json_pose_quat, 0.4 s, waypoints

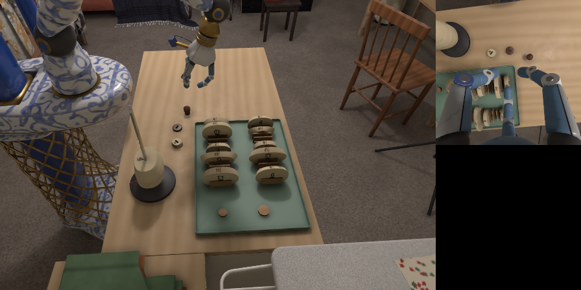R 453 -58 230, -33 4 -94, 58 80 -17, 38, tips 0 -27 146, 24 13 147, -24 14 147. Base. Camera 475 -846 803, 5 66 -75, 100 -8 0
{"arm": {"position": [0.453, -0.058, 0.230], "rotation": [0.164, -0.318, -0.933, 0.036], "gripper": 0.038, "thumb": [0.000, -0.027, 0.146], "index": [0.024, 0.013, 0.147], "middle": [-0.024, 0.014, 0.147]}, "base": [0.000, 0.000, 0.000]}

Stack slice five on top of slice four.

{"arm": {"position": [0.512, -0.066, 0.168], "rotation": [0.043, -0.094, -0.991, 0.089], "middle": [-0.025, 0.014, 0.147]}}
